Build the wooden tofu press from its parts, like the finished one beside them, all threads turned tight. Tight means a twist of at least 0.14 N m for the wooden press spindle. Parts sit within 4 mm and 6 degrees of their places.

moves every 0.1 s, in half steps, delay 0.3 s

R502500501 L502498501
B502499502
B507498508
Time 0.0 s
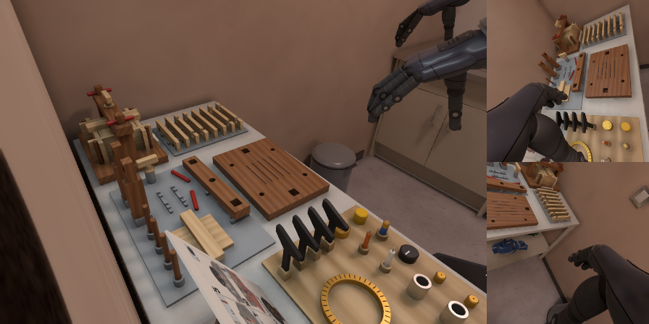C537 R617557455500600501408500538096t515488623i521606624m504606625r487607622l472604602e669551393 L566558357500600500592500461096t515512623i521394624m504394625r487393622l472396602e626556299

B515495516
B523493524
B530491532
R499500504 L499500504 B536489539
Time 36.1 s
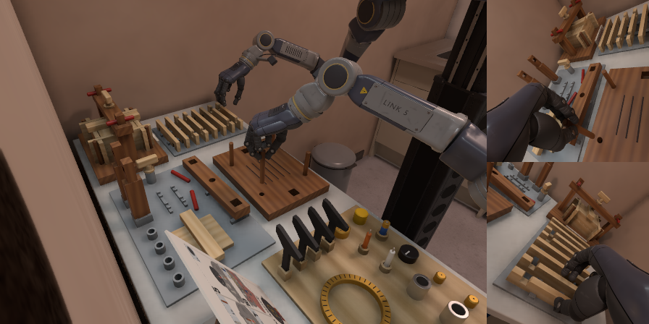C537 R487618498483598489418480447035t515522625i524572626m506572625r490540566l478539560e585604528 L510600392490599502597510479002t515462624i524448625m506443625r490457556l478458551e595569331

hold
L502510498502500496500
L498530496505500490500
L496536496505500492500
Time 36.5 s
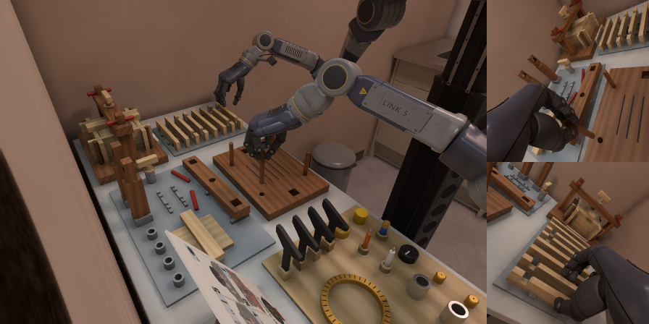C537 R486618498483598489418480446035t515522625i524572626m506572625r490540566l478539560e585604528 L510600392490599502597510479002t515462624i524448625m506444625r490457556l478458551e595569331

L500532498
L502528498
L504524500
L504520500
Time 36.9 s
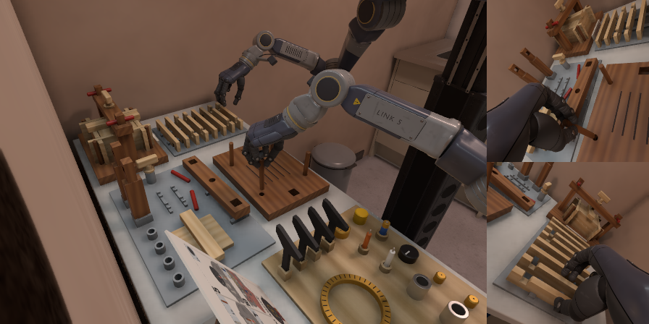C537 R486618498483598489418480447035t515522625i524572626m506572625r490540566l478539560e585604528 L509607391495600505598506480002t515463624i523448625m506444625r490457556l478458551e596572332

L502520500
L502518500
L502514498e500500500
L502508498
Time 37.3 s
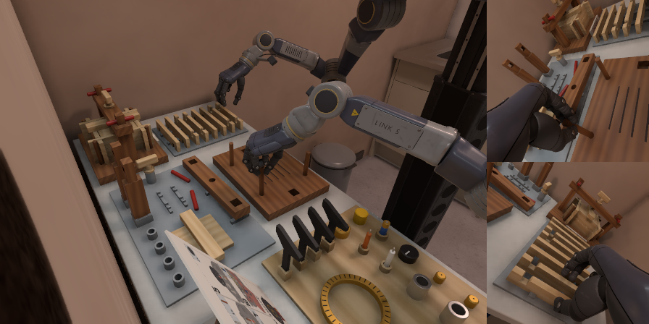C537 R486618498483598489418480447035t515522625i524572626m506572625r490540566l478539560e585604528 L509611391495600505598506480002t515463624i523448625m506444625r490457556l478458551e597575333

L502502498
hold
Lt499489496i499504499
Rt500503500i500498500m500499501 Lt499490497i500503500m500507497
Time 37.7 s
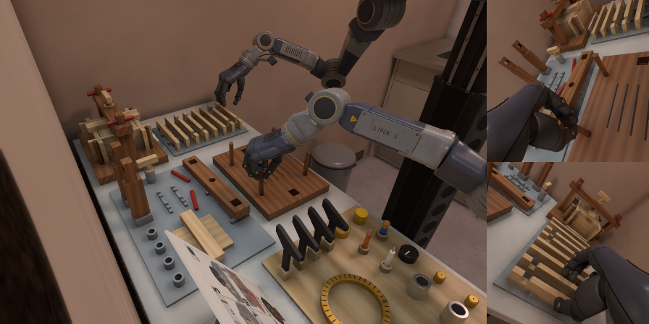C537 R486618498483598489418480447035t515522625i524572626m506572625r490540566l478539560e585604528 L509614391495600505598506480002t515463624i523448625m506444625r490457556l478458551e597576333

R500510500t500506500i500494500m500496501 L502498500t499496499i500502500m500503499
R498524500t500506500 Lt500501500i500500499m500499500
R498530500502500500500t500506500i500494500m500494500 L502496500t500501500i500498499m500498500
R500528500t500505500i500494500m500494500 Lt500502500i500496500m500497500
R502524500t500505500i500494500m500494500 L502482500t500503499i500495500m500497499
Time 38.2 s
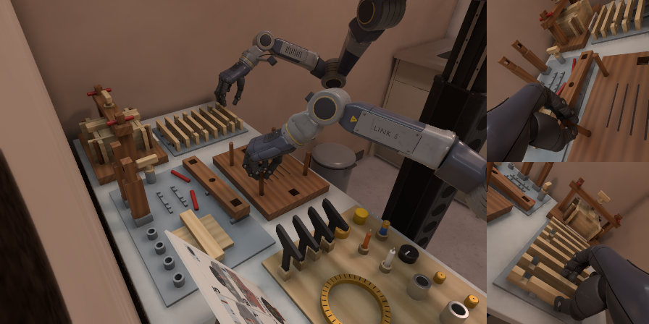C537 R486619498483598489418480446030t515525625i524569626m506570626r490540566l478539560e585604528 L509614391495600505598506480002t515463624i524448625m506443625r490457556l478458551e597576333

R502520500t500505500i500494500m500494500 L502464498t500510500i500487501m500491500r500501502l500501501
R502512500t500505500i500494500m500494500 L513452489501504506500t500517500i500480500m500483500r500500504l500502505
R502506500t500506500i500493500m500494500 L528448476503508512500t500515501i500482501m500485501r500501503l500501504
Rt500502499i500497499m500498499 L546444460505508516500i500489500r500502506l500501503e567498464
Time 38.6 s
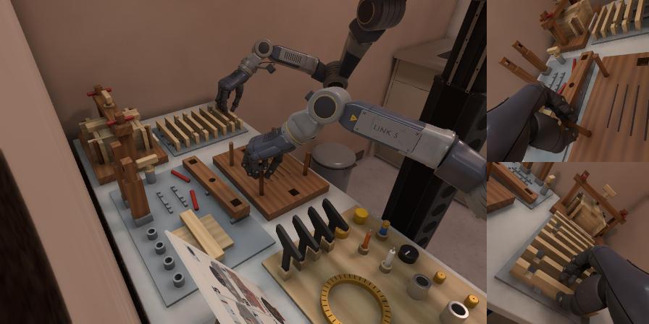C537 R486625498483598489418480446015t515532625i524561626m506563626r490540566l478539560e587606525 L509613391495600505598506480009t515466624i524444625m506440625r490457556l478458551e597575333

R502498498t500510496i499494497m500496497r500500499l501500499 L559438447504510518500t500504500m500497500e588498459
Rt501518493i498491496m500493496r500500497l501500497 L565436439504510518500r500501505l501500502e599500464
Rt502523491i497490496m500491496 L566438437504510518500r500500502e603502475
Rr500500497l501500497 L566440435505510516500r500500502e604504485
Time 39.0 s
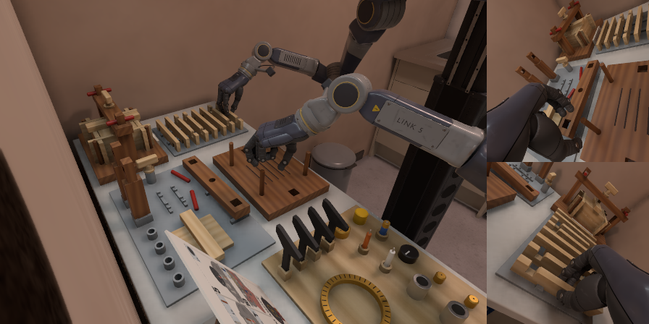C537 R485627499483598490418480446009t515534625i525557626m506558626r490540566l478539560e587607524 L516600385485599507595516475045t515483625i524423626m506423626r490459562l478460555e610573325

Rt502521492i498489496r500500497 L568442436505510516500l500500502e603506495
R502484498i498489496r500500497l500500498 L568444438505510516500e600508503
R502464498r500500497l500500498 L568446438506510519500
R503454492 L557458447506510519500
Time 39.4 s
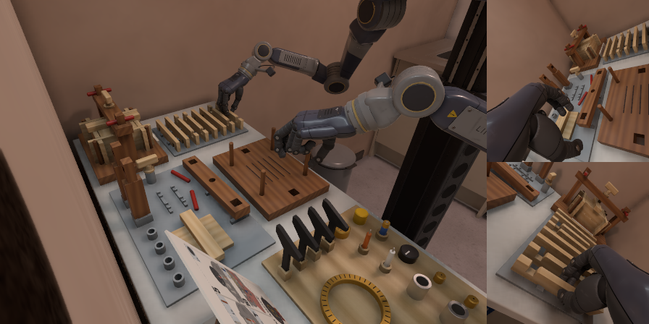C537 R485627498483598490418480446007t515536624i524557626m507558625r490540563l479539557e587606524 L528588373474596511591529469046t515484624i524422625m506422625r490460565l479460557e628574321

R506458480t503521492r500501497l500501498 L544472458505510516500l500501501
R510464453e486494505 L526484474503508512500
R515468423500500498500e482498498
R520472403502500498500r499501498l500501498e475500490
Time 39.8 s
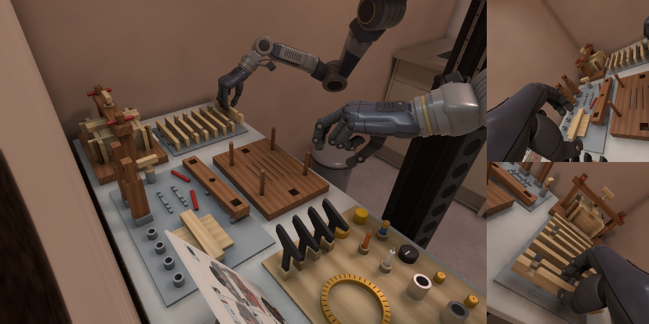C537 R486620497483598490418480446007t515536624i524557626m507558625r490540559l479540554e584605527 L542576359460590518582544464046t515484624i524422625m506422625r490460566l478460559e650580326

R523474396502500498500
R523474394
R523476396500500498500r500502499
R523478396
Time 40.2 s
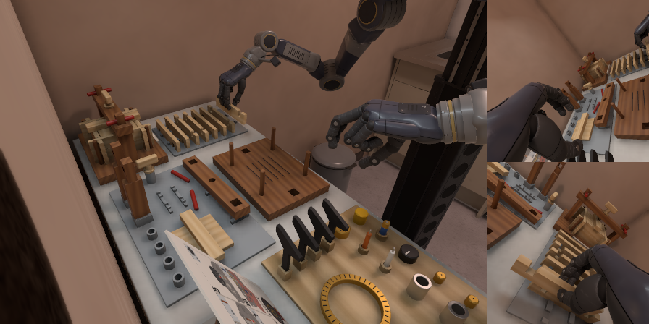C537 R488614482484598490418482446007t515536624i524557626m507558625r490541557l479541552e581604526 L544574357457588520579548462046t515484624i524422625m506422625r490460566l478461560e652581328

R521478395500500498500e438484479
R521478393e430478474
R523478394500500498500
R523480396
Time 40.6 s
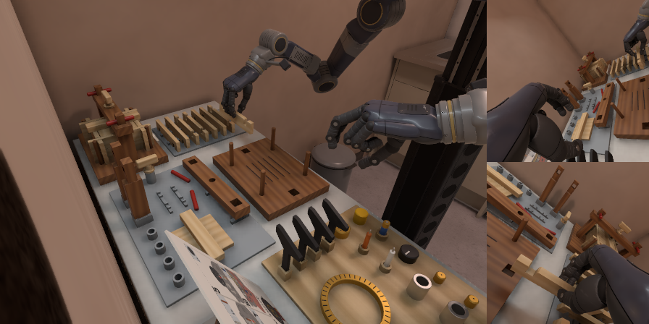C537 R494608456486599491417483446007t515536624i524557626m507558625r490543556l478541551e568603520 L544574357457588520580547462046t515484624i524422625m506422625r490460566l478461560e651581327

R523482396502502498500
R523482396
R523482396e438466430
R520488411500500498500
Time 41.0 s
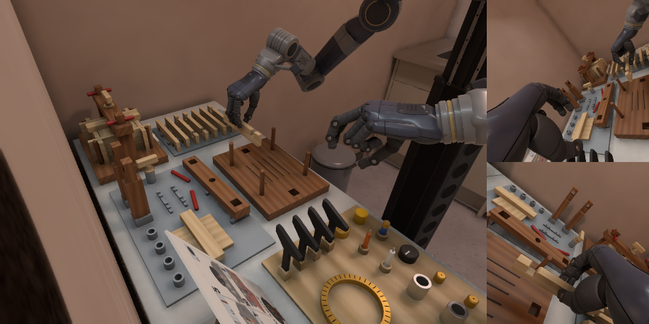C537 R498605435487599492417485446007t515536624i524557626m507558625r490543556l478541551e556599513 L544574357457588520580547462046t515484624i524422625m506422625r490460566l478461560e651581327

R516494435
R509496465
hold
R502498502
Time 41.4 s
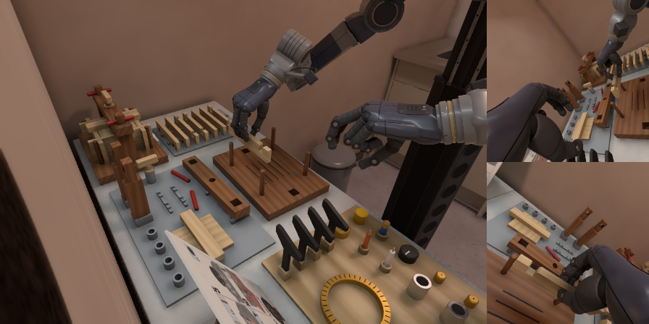C537 R503601411489599494417487446007t515536624i524557626m507558625r490543556l478541551e542592496 L544574356457588520580547462046t515484624i524422625m506422625r490460566l478461560e651581327

hold
hold
hold
hold
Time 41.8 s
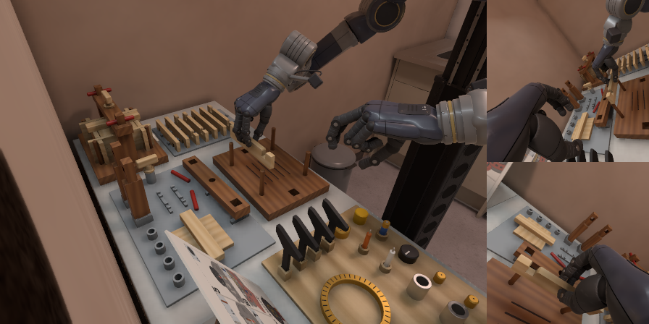C537 R503601408489599493416487446007t515536624i524557626m507558625r490543556l478541551e541592494 L544574356457588520580547462046t515484624i524422625m506422625r490460566l478461560e652581327

R502500504
hold
Rt504521492
hold
hold
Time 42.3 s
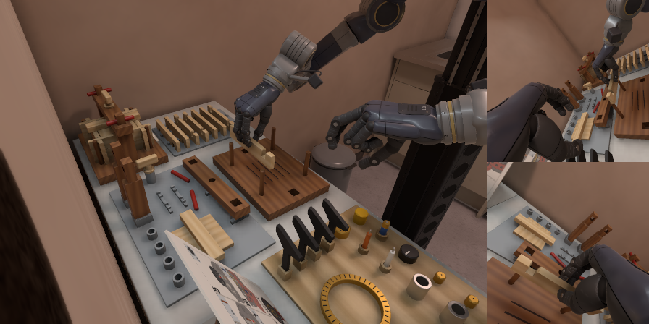C537 R503601408489599493417487446007t515536624i524557626m507558625r490543556l478541551e541592495 L544574356457588520580547462046t515484624i524422625m506422625r490460566l478461560e652581327

R500504502502500498500
R500512504502502496500
R500518504
R502522502
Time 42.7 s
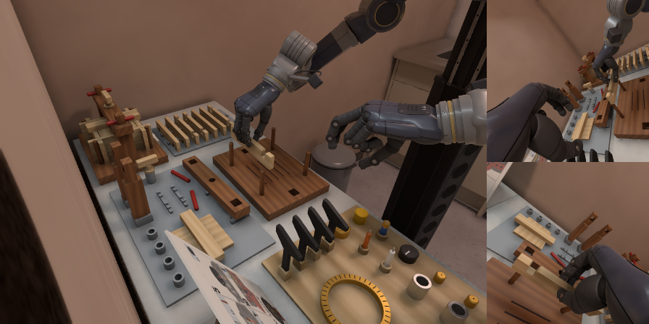C537 R503602408489599494417487446007t516536624i524557626m507557625r490543556l478541551e542592495 L544574356457588520580547462046t515484624i524422625m506422625r490460566l478461560e652581327

R500532502
R500542502
R500546502e517516510
R502546502e517514510
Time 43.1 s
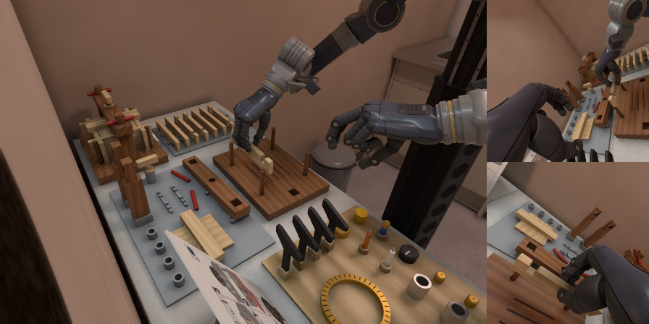C537 R503607409491599495416489447007t516536624i524557626m507557625r490543556l478541551e544594495 L544574356457588520580547462046t515484624i524422625m506422625r490460566l478461560e652581327

R502546502
R502544500
R500532502
R500518502
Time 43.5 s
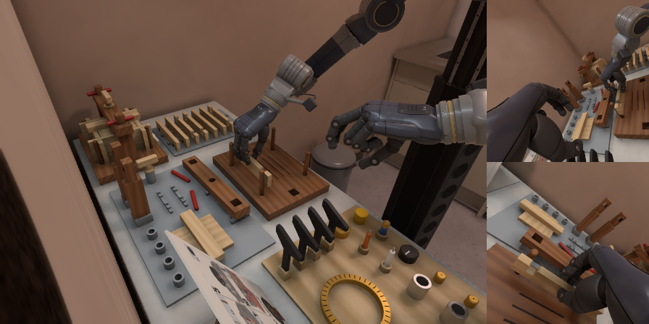C537 R503617409491599495416489447007t516536624i524557626m507557625r490543556l478541551e547597497 L544574356457588520580547462046t515484624i524422625m506422625r490460566l478461560e651581327

R502508502
hold
hold
R502500502t502516495i499492497m499493497
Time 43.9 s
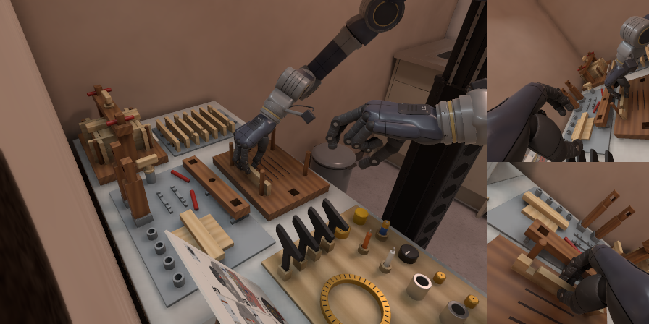C537 R503623409490599494416489447007t516536624i524557626m507557625r490543556l478541551e551600498 L544574356457588520580547462046t515484624i524422625m506422625r490460566l478461560e651581327

R502498502t501505499i500497499m500498499
Rt500499500i500501500m500501500
R502494502t500498500i499502500m500502500
R502476502t500497500i499503500m500503500
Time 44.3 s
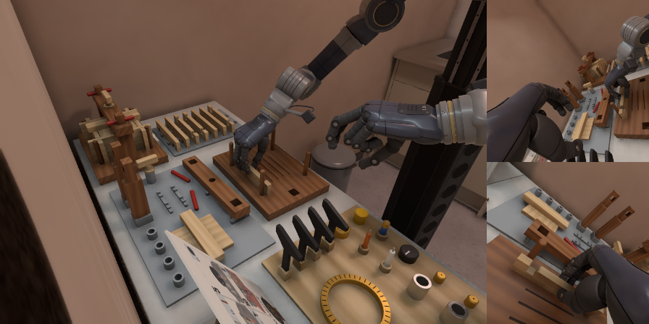C537 R503623409491599494416489447008t516535625i524557626m507558625r490543556l478541551e551600498 L544574356457588520580547462046t515484624i524422625m506422625r490460566l478461560e651581327

R499454506t500497500i500504500m500504500
R496434524t500494500i500508500m500508500r500498504l500500503e475476510
R490424545498500502500m500506500l500499503
R482436571r500498507l501498506
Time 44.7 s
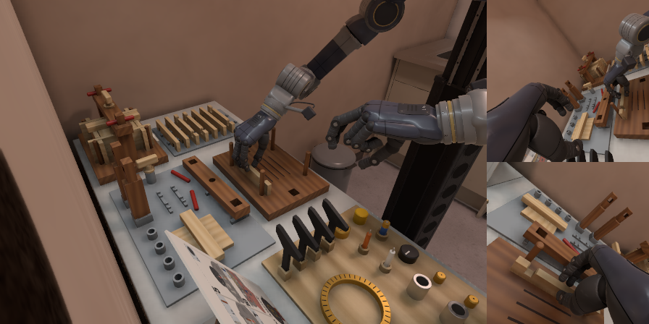C537 R503618409491599495416489447015t516532625i524561626m507561625r490543556l478541551e549599497 L544574356457588520580547462046t515484624i524422625m506422625r490460566l478461560e651581327

R476458588500498502500l500499503
R473478600500498502500t499499500r500500504l500500503e531506563
R473494602498500502500r500500502l500500502e543512564
R473506602498500502500r500500502e551516557
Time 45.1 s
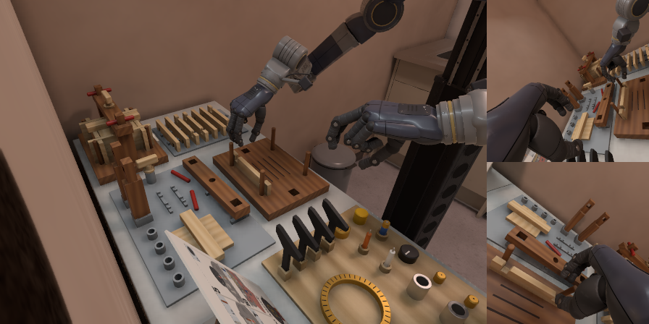C537 R499605423489599494416487447026t516527625i524568626m507567625r490540563l478540556e548596505 L544574356457588520580547462046t515484624i524422625m506422625r490460566l478461560e652581328

R473514602r500500502l501500501e556518547
R473520600500498502500l501500501e557516541
R473522600e555514535
R475526600498500502500e552512529
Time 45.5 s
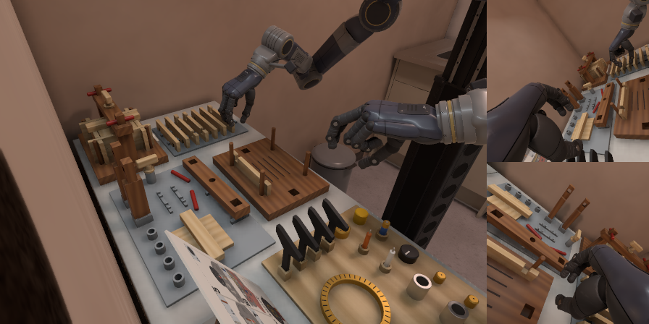C537 R493605442488599492417485447026t515526625i524568626m507567625r490540565l478540558e556598515 L544574357457588520580547462046t515484624i524422625m506422625r490460566l478461560e652581328

R475528598
R474532596500500502500
R474534596500500504500
R476536594
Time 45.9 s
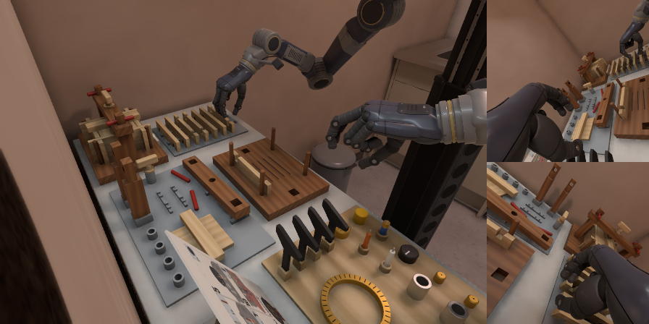C537 R487610464486599491417484446026t515526625i524568626m507567625r490541566l479540559e569601523 L544574357457588520580547462046t515484624i524422625m506422625r490460566l478461560e652581328

R476534588500498502500e519496518
R482530571500498502500e513494515
R488524549498500502500e509498507
R494512524
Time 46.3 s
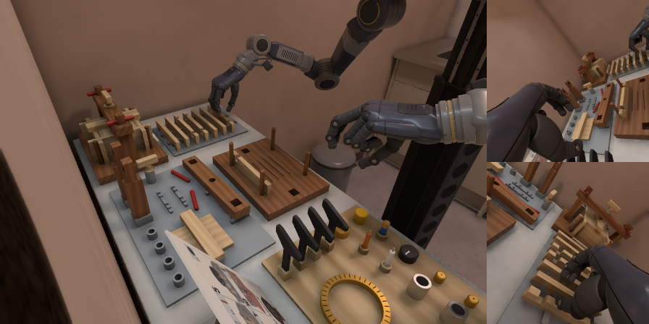C537 R480619487484598490418482446026t515526625i524568626m507567625r490541566l479540559e577603527 L544574357457588520580547462046t515484624i524422625m506422625r490460566l478461560e651581327

hold
R502498500
hold
hold
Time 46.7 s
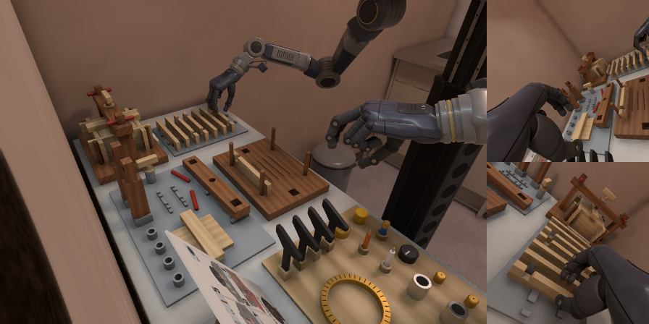C537 R479622494484598489418480446026t515526625i524568626m507567625r490541566l479540559e579602528 L544574357457588520580547462046t515484624i524422625m506422625r490460566l478461560e651581328

hold
hold
R502498498
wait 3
R502510500500500502500t500506500i500493500m499495500
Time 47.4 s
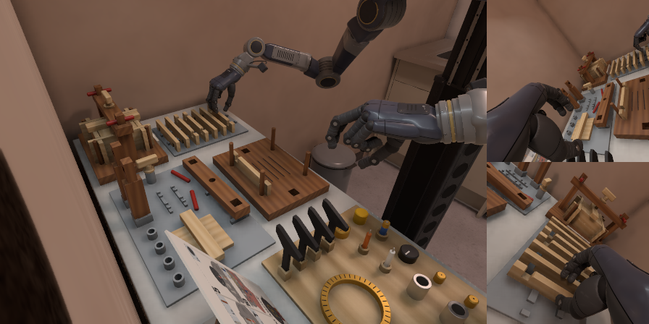C537 R479622493484598489418480446026t515526625i524568626m507567625r490541566l479540559e579602528 L544574357457588520580547462046t515484624i524422625m506422625r490460566l478461560e651581328

R502522500
R502524502500500502500t500506500i500493500m500495500
R502518502t500506500i500493500m500495500
R502510500t500505500i500493500m500495500
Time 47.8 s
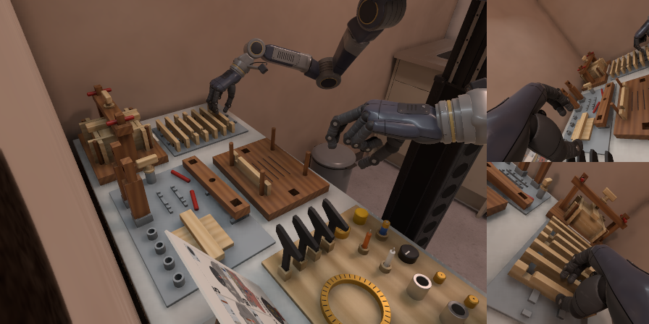C537 R479625493483598489418480446018t515531625i524562626m506563625r490541566l479540559e580603527 L544574357457588520580547462046t515484624i524422625m506422625r490460566l478461560e651581328

Ri500496499m500494500
R500500500m500499499
Rt501511497i499493498m500497498r500500499
Rt502518494i498490497m500494497r500500497l500500498
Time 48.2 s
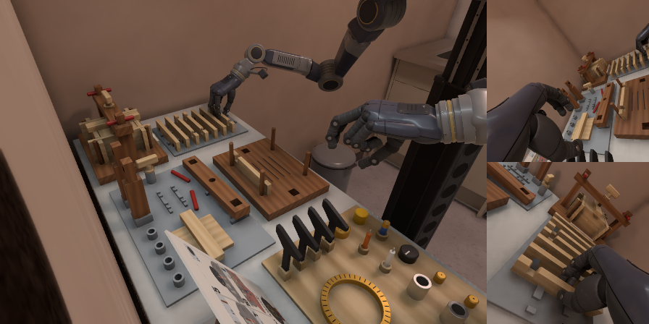C537 R479627493482598489418479446009t515534625i524558627m506559626r490541566l479540559e581604526 L544574357457588520580547462046t515484624i524422625m506422625r490460566l478461560e651581328

R502496500t503523491i497487495m499491496
R502478500r500500497l501500497
R502460498i497487495r500500497
R509454491r500500497l501501498
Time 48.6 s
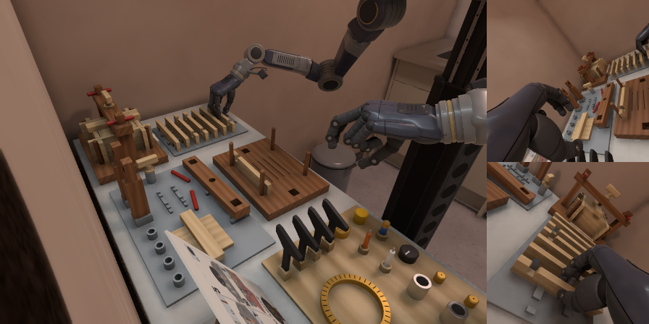C537 R478627493483598489418480446007t515535625i525557626m507558625r490541564l479540558e580604526 L544574357457588520580547462046t515484624i524422625m506422625r490460566l478461560e651581327

R518456479r500500497l500500498
R532458459502500498500e498496504
R548460438r500501497l500500498e500502498
R557460425502500498500
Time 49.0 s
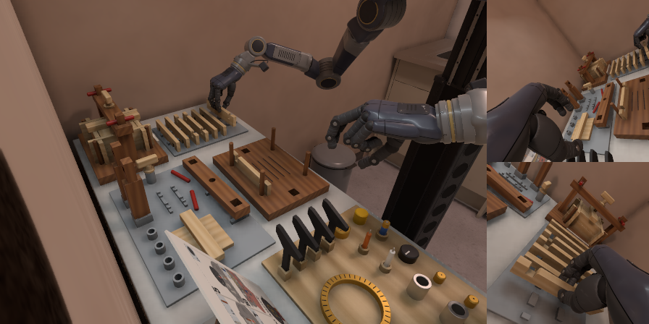C537 R479619492482598489418479446007t514536625i524557626m506558625r490540561l479540555e579603527 L544574357457588520580547462046t515484624i524422625m506422625r490460566l478461560e651581328

R559464419
R559466417500500496500r499501498l500501499
R561468419
R561468419502500498500e477500486
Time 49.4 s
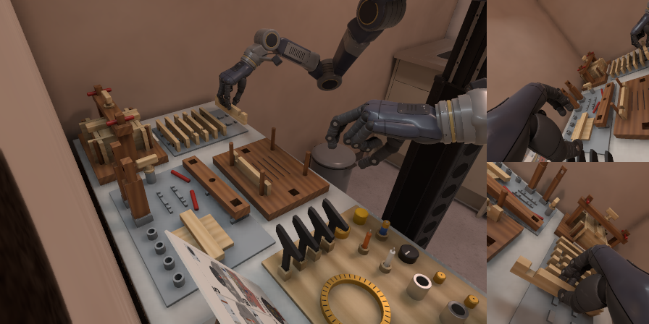C537 R490611478483598491418481446007t514536625i524557626m506558625r490541558l479540553e579604526 L544574357457588520580547462046t515484624i524422625m506422625r490460566l478461560e651581327

R561472417502500498500r500501499l500501499e467494485
R561474417e458494480
R561476417500500496500e448492475
R563478417e439486467
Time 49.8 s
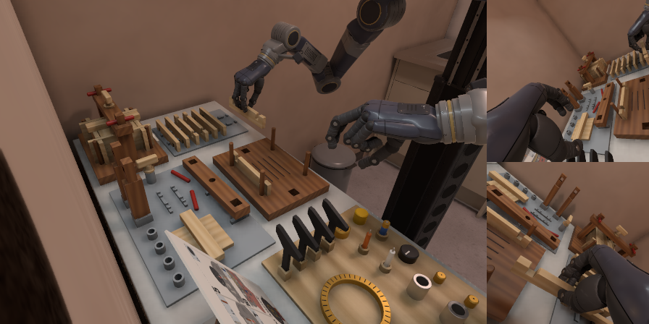C537 R503604460485599492418483446007t514536625i524557626m506558625r490542556l478541552e576605522 L544574357457588520580547462046t515484624i524422625m506422625r490460566l478461560e651581327

R563480417500500498500
R561488417500500498500
R557496423502500498500
R545512442
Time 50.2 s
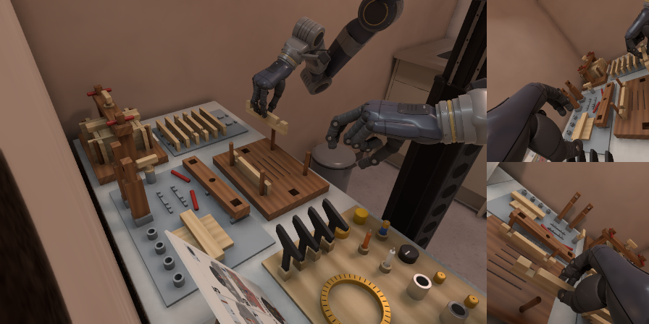C537 R516599441487599493417485446007t514536625i524557626m506558625r490543556l478542551e565603517 L544574357457588520580547462046t515484624i524422625m506422625r490460566l478461560e651581327

R529522462500500498500
R514516483e499500492
hold
R502500504
